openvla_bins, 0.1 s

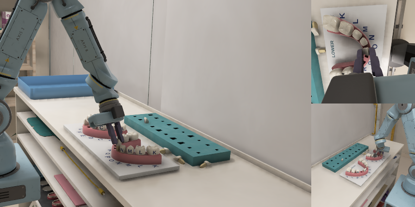R -111 109 1208, 30 94 -16, -75 13 -65, 14. Base. Camera 471, 6 -97 -23

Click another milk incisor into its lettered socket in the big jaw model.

128 132 128 128 128 128 0 128 128 128
